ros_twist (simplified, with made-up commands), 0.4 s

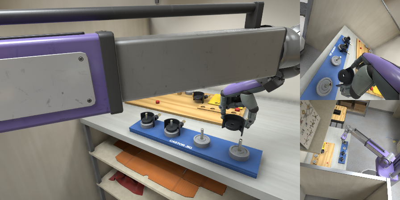R 652 -330 109, 8 -2 -100, 25 97 0, 28, tips 15 13 122, 15 78 123, 7 32 70, -7 29 64, -17 31 57. Base. Camera 167 -401 365, 74 55 -39, 57 -82 -7

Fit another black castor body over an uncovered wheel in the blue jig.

twist: {linear: {x: -0.028, y: -0.033, z: -0.002}, angular: {x: -0.01, y: 0.01, z: 0.42}}
gripper: {position: 0.012}
thumb: {thumb_x: 0.000, thumb_y: 0.000, thumb_z: 0.000}
index: {index_x: 0.000, index_y: 0.000, index_z: 0.000}
middle: {middle_x: 0.000, middle_y: 0.000, middle_z: 0.000}
ring: {ring_x: 0.000, ring_y: 0.000, ring_z: 0.000}
little: {little_x: 0.000, little_y: 0.000, little_z: 0.000}
cmd_vel: {linear: {x: 0.000, y: 0.000}, angular: {z: 0.000}}
